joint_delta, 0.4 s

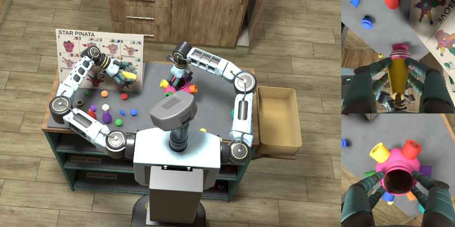R joints 113 11 -103 77 -67 87 -74, 488 4 1037, 0 0 -100, 74 -68 0, 53, tips 19 -35 131, 19 35 131, -19 35 131, -19 -35 131. L joints 95 67 -94 86 -37 79 10, 492 233 1040, -6 -79 -61, 100 -7 0, 25, tips 19 20 130, 19 -21 130, -19 -21 131, -19 22 130. Torso joints 675. Base. Camera -635 45 2566, 53 -1 -85, 5 -100 4

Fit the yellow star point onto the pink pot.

R489502496507492488490485t500512497i500480495m500479496r500520496 L451434509509585409475485t500490497i500517494m500517494r500482494 T501
